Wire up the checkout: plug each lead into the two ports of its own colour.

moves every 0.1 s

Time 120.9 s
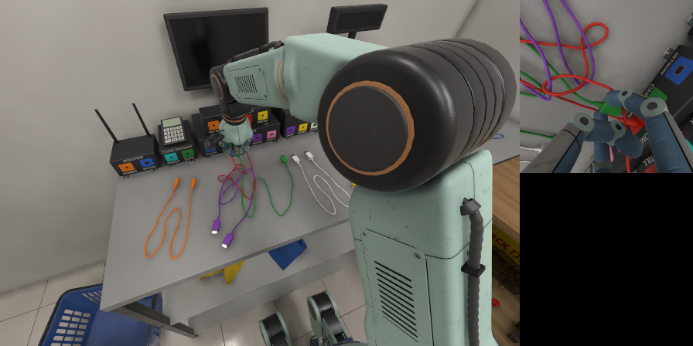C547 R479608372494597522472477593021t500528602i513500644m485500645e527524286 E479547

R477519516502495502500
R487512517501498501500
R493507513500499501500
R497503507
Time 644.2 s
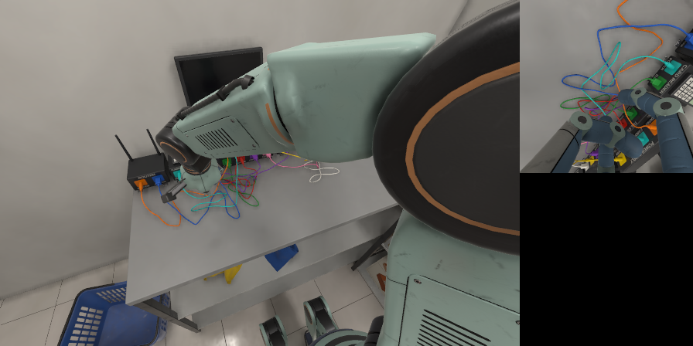C547 R460611340488594532467466588036t500528602i522512647m478512647e529515272 E479547

hold
hold
Rt500488520i498499500m503499500
Rt500455541i508505500m492505500
Rt500434540i518511500m482511500
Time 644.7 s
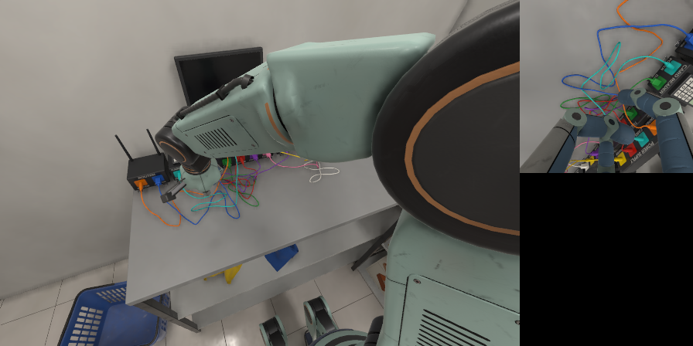C547 R460611340488594532467466588028t500515623i522513647m478512647e529515272 E479547

Rt500430524i524514501m473516500
Rt500444508i532518500m471517501
Rt500455501i535520499m465520499
Rt500468499i526515499
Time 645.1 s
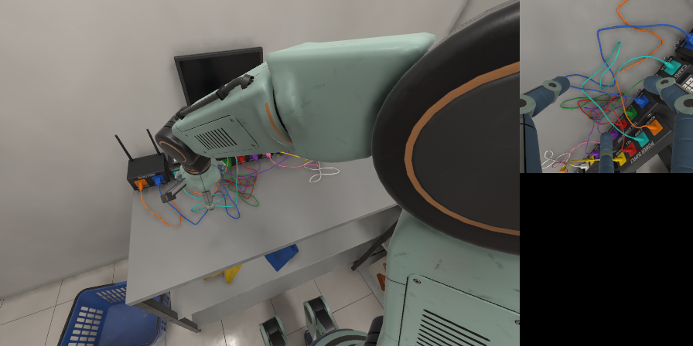C547 R460611340488594532467466588112t500437648i556532648m445532649e529515272 E479547

Rm485509498
Rt500493499i505503499m495503499
Rt500499500
Rt500499500
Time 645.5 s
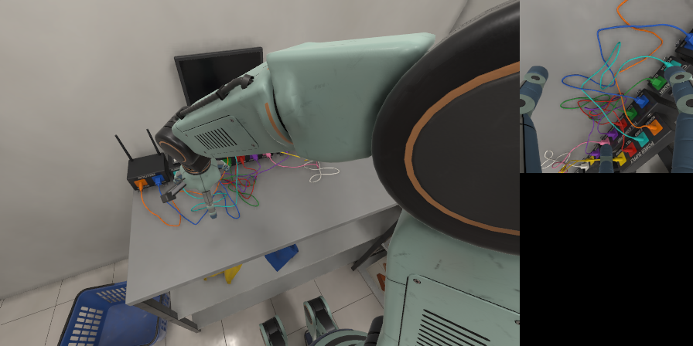C547 R460611340488594532467466588142t500418647i571541647m429541647e529515272 E479547

hold
hold
Rt500501500
Rt500501500
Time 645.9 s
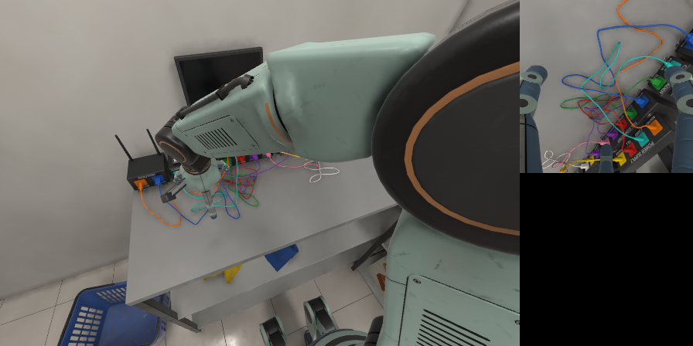C547 R460611340488594532467466588142t500418647i571541647m429541647e529515272 E479547

hold
hold
hold
hold
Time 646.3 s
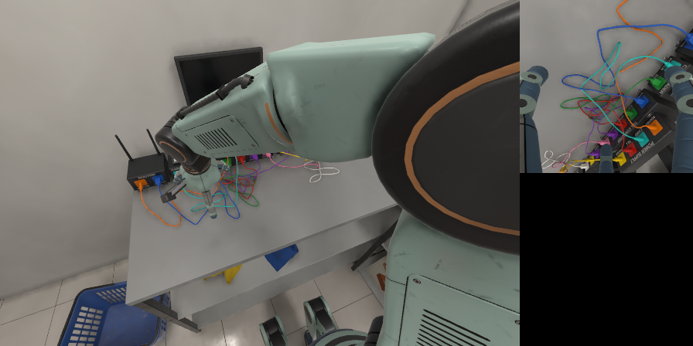C547 R460611340488594532467466588142t500418647i571541647m429541647e529515272 E479547

done
